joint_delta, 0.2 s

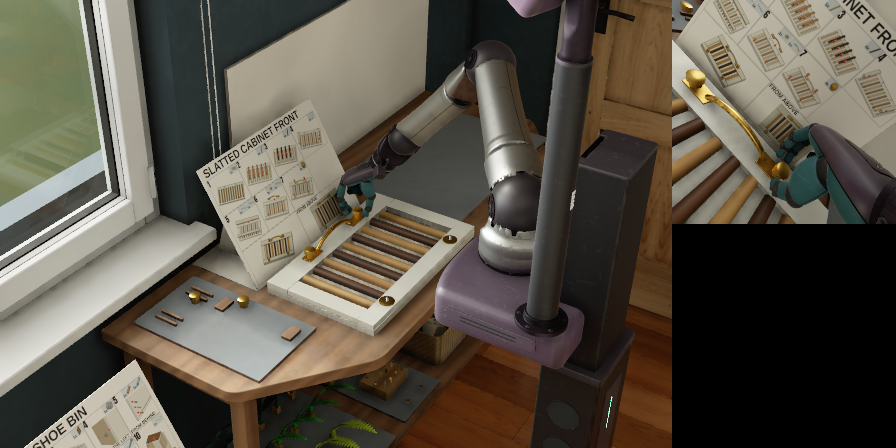R joints 52 69 24 76 27 19 -85, 595 -278 55, -1 -1 -100, 97 25 -1, 29, tips 15 24 124, 24 69 125, 7 69 125, -10 40 66, -21 39 59. Torso joints 746. Base. Camera -540 1453 1382, 47 -69 -55, -83 -56 -1

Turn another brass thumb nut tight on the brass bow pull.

R492584522297371828315495t500505500i500496500m500495500r500500500l500500500 B500500500
